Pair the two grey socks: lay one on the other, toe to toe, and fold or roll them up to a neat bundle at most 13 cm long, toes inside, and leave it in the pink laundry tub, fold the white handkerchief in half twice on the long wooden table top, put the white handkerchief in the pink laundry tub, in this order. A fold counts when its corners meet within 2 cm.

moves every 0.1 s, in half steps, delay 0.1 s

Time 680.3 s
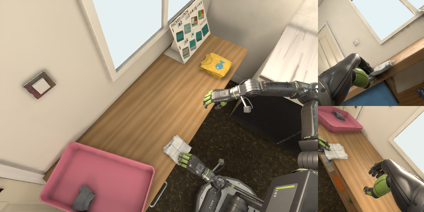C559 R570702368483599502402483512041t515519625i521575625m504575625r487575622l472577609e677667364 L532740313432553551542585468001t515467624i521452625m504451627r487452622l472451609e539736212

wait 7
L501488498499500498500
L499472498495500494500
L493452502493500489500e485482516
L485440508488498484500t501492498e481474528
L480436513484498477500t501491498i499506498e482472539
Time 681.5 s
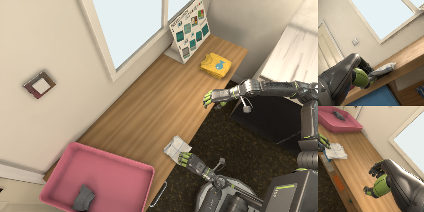C559 R570703369483599502402483512041t515519625i521575625m504575625r487575622l472577609e677667364 L532735313434558549546582466000t515467624i521452625m504452626r488453622l472451609e537735213

L475438515483498474500t501490497i499507497m500504498e483468545
L472440517483496474500t501488497i499508497e483464549
L471444514481496473500t501488496m500505497
L469448514481496472500t501487496i499509496
L467452513483494472500t501486495i499510496
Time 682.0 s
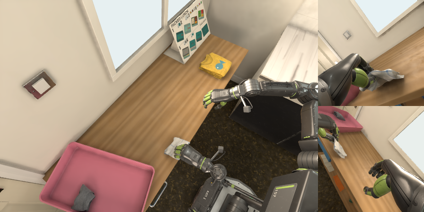C559 R570702369483599502402483512041t515519625i521575625m504575625r487575622l472577609e677667364 L524720317449578535565562456000t515466624i521452625m504452626r488453622l472451609e533726225

L466454511483494474500t502484495
L466456511483494474500t502484494i499511495m501505497
L467460511485494475500t502483494i499512495m501506497
L472464510488494478500t502481493e488444534
L477468508491496483500t502481493i500513494e483444522
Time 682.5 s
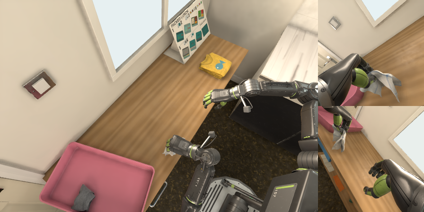C559 R570703369483599502402483512041t515519625i521575625m504575625r487575622l472577609e677667364 L515708321469593518580536452000t515465624i520451625m503453625r488453622l472451609e531714238

L482474503491496487500t502480493i499514494e487456515
L492486500496498493500t502479492m502506497
Lt502479492
L501498498t502477491
Lt502476490i495515493m500506496
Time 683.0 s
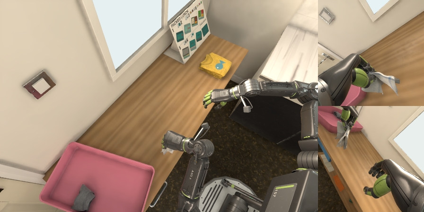C559 R570703369483599502402483512041t515519625i521575625m504575625r487575622l472577609e677667364 L512704322479597512585524453000t516464624i524452625m505454625r488453622l472451609e528705242

Lm500507496
Lt503475489
Li497517492
hold
hold
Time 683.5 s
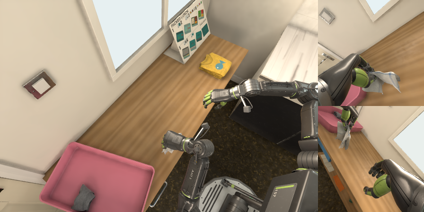C559 R570702369483599502402483512041t515519625i521575625m504575625r487575622l472577609e677667364 L512704322479597512585524453000t517464624i522451625m507454625r488453622l472451609e528705242

hold
hold
hold
hold
hold
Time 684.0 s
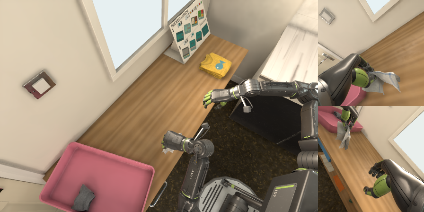C559 R570703369483599502402483512041t515519625i521575625m504575625r487575622l472577609e677667364 L512704322479597512585524453000t517464624i522450625m507454626r488453622l472451609e528705242

hold
B506500500
B518500500
B532500500
B543500500
B548500500
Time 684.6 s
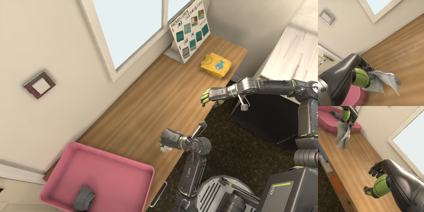C559 R566702372483598502402482512041t515519625i521575625m504575625r487575622l472577609e671667369 L507703325478597512585525453000t517464624i522450625m507454626r488453622l472451609e522705246

B547500500
B541500500
B531500500
B517500500
hold
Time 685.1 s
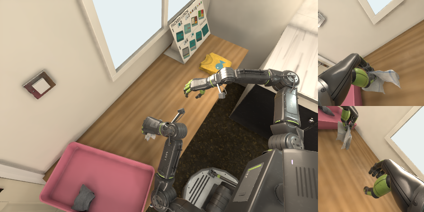C559 R545703387484599502402483512041t515519625i521575625m504575625r487575622l472577609e653667382 L487704341479597512585524453000t517464624i522450625m507454626r488453622l472451609e504705260

hold
hold
hold
hold
hold
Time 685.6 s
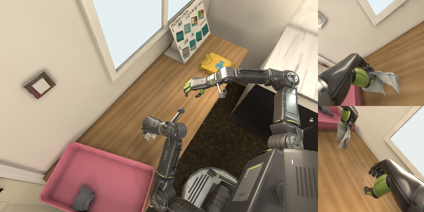C559 R546702387483599502402483512041t515519625i521575625m504575625r487575622l472577609e652667383 L487703341478597512585525453000t517464624i522450625m507454626r488453622l472451609e503705260

hold
hold
hold
hold
hold
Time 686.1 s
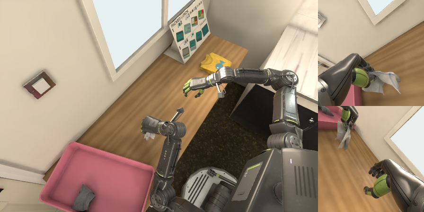C559 R545702387483599502402483512041t515519625i521575625m504575625r487575622l472577609e652667383 L486704341479597512585524453000t517464624i522450625m507454626r488453622l472451609e503705261

hold
hold
hold
hold
hold
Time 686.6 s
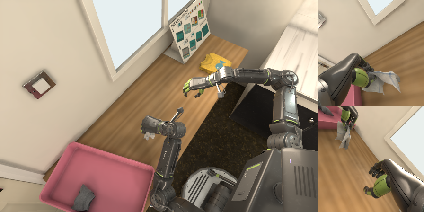C559 R545703388483599502402483512041t515519625i521575625m504575625r487575622l472577609e652667383 L486704341479597512585524453000t517464624i522450625m507454626r488453622l472451609e503705261

hold
hold
hold
hold
hold
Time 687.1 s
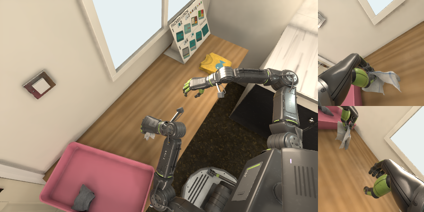C559 R545703388483599502402483512041t515519625i521575625m504575625r487575622l472577609e652667383 L486704341479597512585524453000t517464624i522450625m507454626r488453622l472451609e503705261

hold
hold
hold
hold
L496484484499498498500e489482495
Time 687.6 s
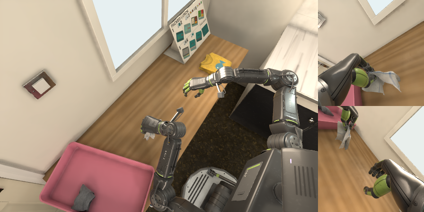C559 R545703388483599502402483512041t515519625i521575625m504575625r487575622l472577609e652667383 L486704341479597512585524453000t517464624i522450625m507454626r488453622l472451609e503705261

L490468470499496496500e475464484
L483450458497494495500e467446478
L480442446496492493500e463434470
L477438437497490491500e465436465
L473442429495490490500e466436454
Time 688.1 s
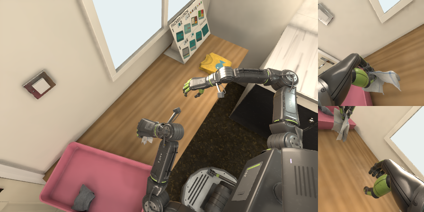C559 R545702388483599502402483512041t515519625i521575625m504575625r487575622l472577609e652667383 L483693331483598508589519458000t517463624i522450625m507454626r488453622l472451609e496694255

L471456423494492492500e464436437
L468468418496492493500e466440419
L465482413498492493500e471448408
Re500500500 L465490413500492494500e478454400
L465496413497494495500e487456396
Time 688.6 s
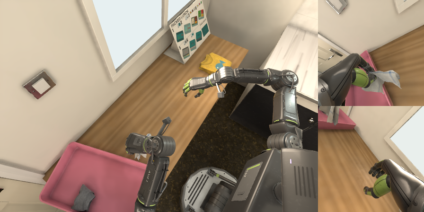C559 R545703387483599502402483512041t515519625i521575625m504575625r487575622l472577609e652667383 L474685309490599504593511465000t517463624i522450625m507454626r488453622l472451609e487678236

L465494413497494495500e496456401
L465496413497494495500e503466405
L465500413497494495500e508484411
L469516416498494493500e510508417
L474534426498494493500e512518433
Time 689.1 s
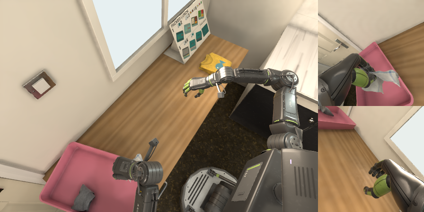C559 R545702387483599502402483512041t515519625i521575625m504575625r487575622l472577609e652667383 L465685285495600502595506471000t517463624i522450625m507454626r488453622l472451609e487669209

L484552449497494495500
L498564472499498496500
L503562488499500498500
L506552495499498498500
L507540498
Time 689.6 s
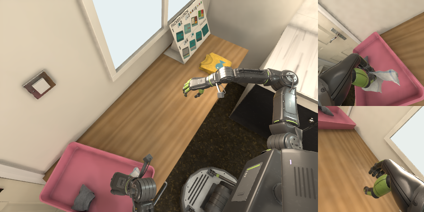C559 R545702387483599502402483512041t515519625i521575625m504575625r487575622l472577609e652667383 L463701275499600500596501473000t517463624i522450625m507454626r488453622l472451609e489676195

L505530497
L503514497
hold
hold
L500498500
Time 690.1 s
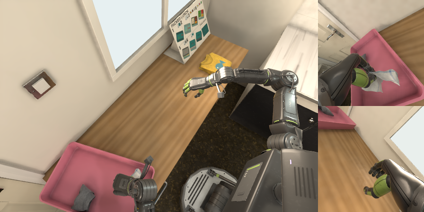C559 R545702387483599502402483512041t515519625i521575625m504575625r487575622l472577609e652667383 L463706275500600500597500474000t517463624i522450625m507454626r488453622l472451609e490678194

hold
hold
hold
hold
hold
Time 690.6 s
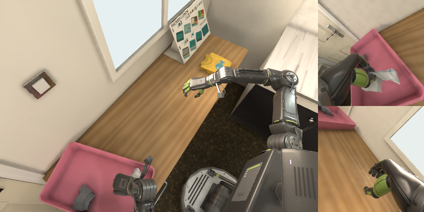C559 R545702387483599502402483512041t515519625i521575625m504575625r487575622l472577609e652667383 L463707275500600500597500474000t517463624i522450625m507454626r488453622l472451609e490678194

hold
hold
hold
hold
L498512501500508500500
L493528504500516500500
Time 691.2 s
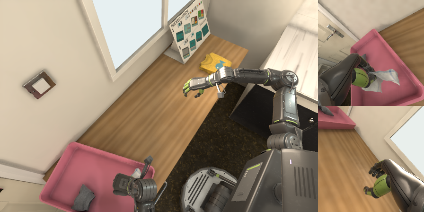C559 R545702387483599502402483512041t515519625i521575625m504575625r487575622l472577609e652667383 L463706275500600500597500474000t517463624i522450625m507454626r488453622l472451609e490678194

L484536506501518498500
L475534507501516496500
L468528509499510496500
L462520510497506495500
L459516513498504493500
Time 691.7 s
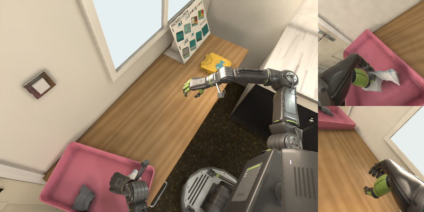C559 R545702387483599502402483512041t515519625i521575625m504575625r487575622l472577609e652667383 L458715277502600499592498461000t517463624i522450625m507454626r488453622l472451609e490682193

L459516513498504493500
L461518511497502491500e492496527
L461522511497500491500e493500531
L463524512495500490500e491504537
L466530511495500488500
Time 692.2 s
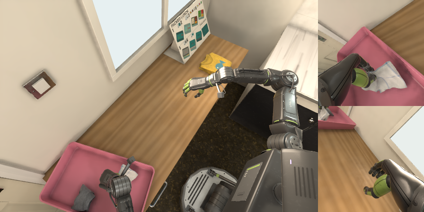C559 R545702387483599502402483512041t515519625i521575625m504575625r487575622l472577609e652667383 L446721280511599495590489459000t517463624i522450625m507454626r488453622l472451609e488683200

L466530509495500488500
L466526511495500488500
L466530511493498488500
L466528509495498488500
L472524509497500491500
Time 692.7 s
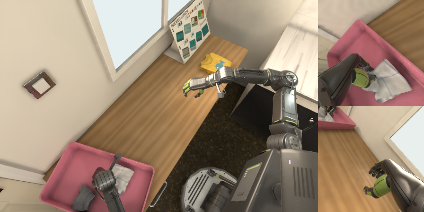C559 R545702387483599502402483512041t515519625i521575625m504575625r487575622l472577609e652668383 L437729283523597490588475460000t517463624i522450625m507454626r488453622l472451609e486685212

L482516505496500493500
L491508502
hold
hold
hold
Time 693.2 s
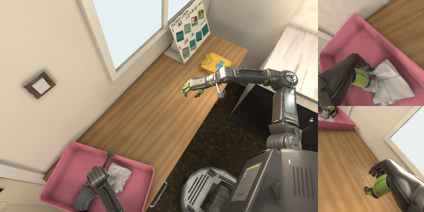C559 R545703387483599502402483512041t515519625i521575625m504575625r487575622l472577609e652668383 L432734284528595487587469461000t517463624i522450626m507454626r488453622l472451609e486685220

L498498501501500502500
L493500502503500505500t500484494i499509496m497500498r499494501l499494501
L493500502504500507500t499502499i500490501m498486500r499484501l498486502
L493500502504500507500t498514501i499480500m498475502r499476500l500480501
L493500502503498505500t498519502i499481500m499480501r500480500l501484500
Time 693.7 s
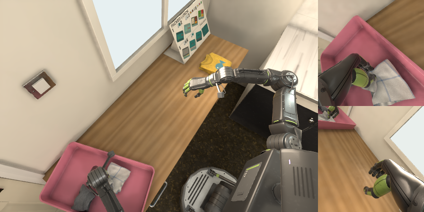C559 R545702387483599502402483512041t515519625i521575625m504575625r487575622l472577609e652668383 L431734285525596489588472461000t517462623i522448626m505450625r487446622l471445610e486686219

L491500502503498505500t499515501i499485499m499487499r501489499
L491502503504500507500t500506500i500494499l501493499
L493500502504500507500t500501500
L496498501
hold
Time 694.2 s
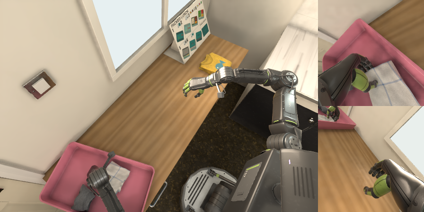C559 R545702387483599502402483512041t515519625i521575625m504575625r487575622l472577609e652668383 L428735286520598492589479460037t515480624i521427625m504428625r488427622l472426609e486687219

hold
L502498499
hold
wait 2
L488496505
L476490510
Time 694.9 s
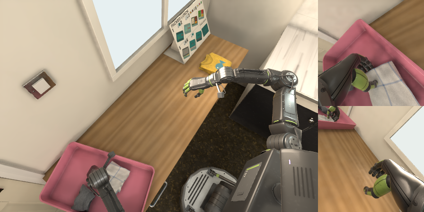C559 R545702387483599502402483512041t515519625i521575625m504575625r487575622l472577609e652668383 L427735286519598492589479461037t515479624i521427625m504428625r488427622l472425609e486687219

L475470514501500502500
L478450510502500507500
L490436499503500509500
L504432487505500512500
L517446463505500512500e498482437
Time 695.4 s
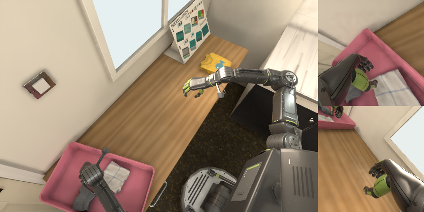C559 R545703388483599502402483512041t515519625i521575625m504575625r487575622l472577609e652668383 L422724288514599494590484460037t515479624i521427625m504428625r488427622l472425609e486683224

L529466444505500512500
L534480435505500510500
L534486435503500509500
L530484442504500507500
L527486450505500506500
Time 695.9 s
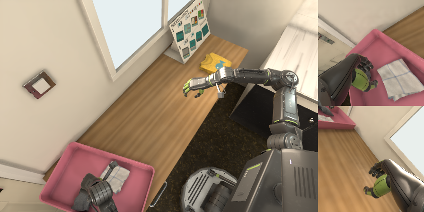C559 R545702387483599502402483512041t515519625i521575625m504575625r487575622l472577609e652667383 L429716274503600498591496460037t515479624i521427625m504428625r488427622l472425609e488681202

L522490461503500505500
L517492472501500504500
L509494484
hold
hold
